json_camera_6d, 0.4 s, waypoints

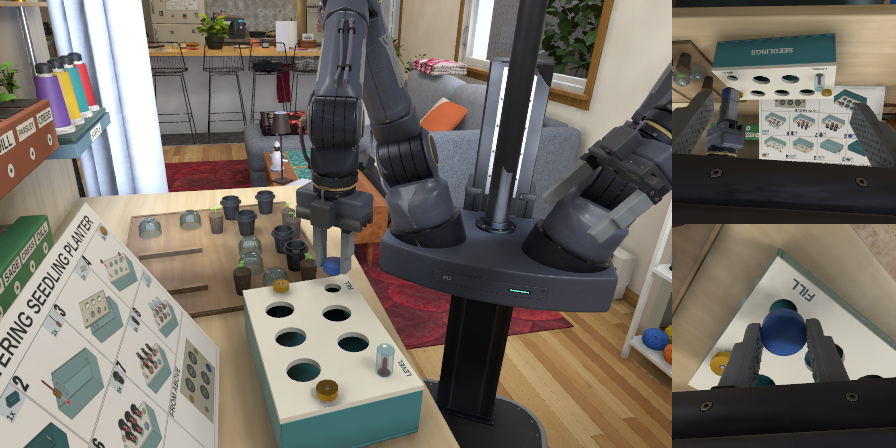R -4 60 770, -2 91 42, 87 22 -44, 34. L 315 -15 635, -69 68 25, 8 41 -91, 110. Base. Camera 1364, 2 -91 -41
{"right": {"position": [-0.004, 0.060, 0.770], "rotation": [0.487, -0.356, 0.798, 0.873, 0.215, -0.437], "gripper": 0.034}, "left": {"position": [0.315, -0.015, 0.635], "rotation": [0.720, 0.608, 0.335, 0.079, 0.409, -0.909], "gripper": 0.110}, "base": [0.000, 0.000, 0.000]}

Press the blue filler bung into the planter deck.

{"right": {"position": [-0.005, 0.063, 0.772], "rotation": [0.487, -0.356, 0.798, 0.873, 0.216, -0.436], "gripper": 0.000}, "left": {"position": [0.315, -0.015, 0.635], "rotation": [0.720, 0.607, 0.335, 0.079, 0.409, -0.909], "gripper": 0.110}, "base": [0.000, 0.000, 0.000]}
